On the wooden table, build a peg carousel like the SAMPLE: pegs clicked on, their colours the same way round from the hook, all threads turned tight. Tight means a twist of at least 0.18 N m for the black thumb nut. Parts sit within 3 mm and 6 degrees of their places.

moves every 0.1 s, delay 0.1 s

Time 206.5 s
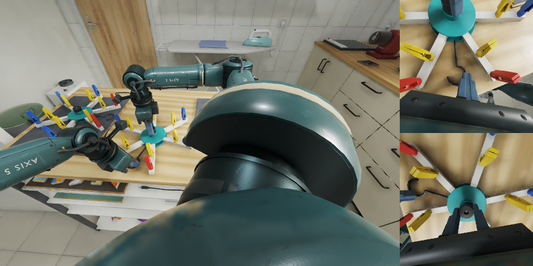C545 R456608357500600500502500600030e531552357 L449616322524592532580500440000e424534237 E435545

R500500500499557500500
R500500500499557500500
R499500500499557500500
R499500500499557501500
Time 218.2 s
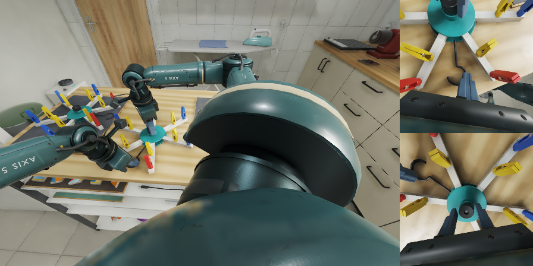C545 R456607356500600500440500580042e531550357 L449615322524592531580500440000e424534237 E435545

R500500500501444499500
R500500501500443499500
R500500501500444500500
R500501500500448500500
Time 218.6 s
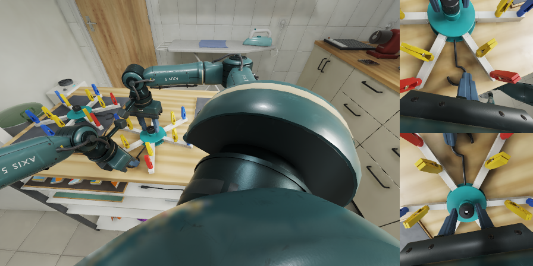C545 R456607356500600500400500509042e531550357 L449615322524592532580500440000e424534237 E435545

R500500500501466500500
hold
R499500501500498500500
R499501501500500500496
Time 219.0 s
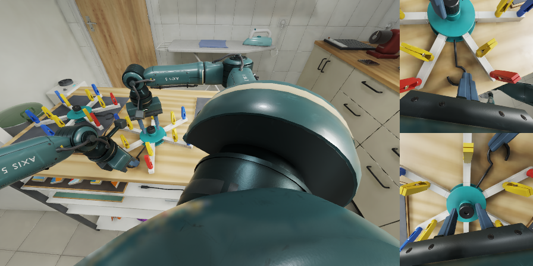C545 R457607356500600500409500459042e531550357 L449615322524592532580500440000e424534237 E435545

R500501500
R500501500500501500496
hold
R500500500499500500496
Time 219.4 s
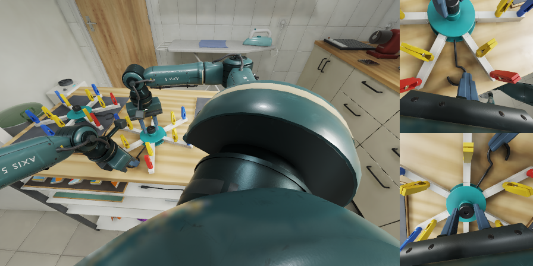C545 R456607356500600501408500460034e531550357 L449615322524592532580500440000e424534237 E435545

R500500500
R500500501500500500496
hold
R500500501500504500496
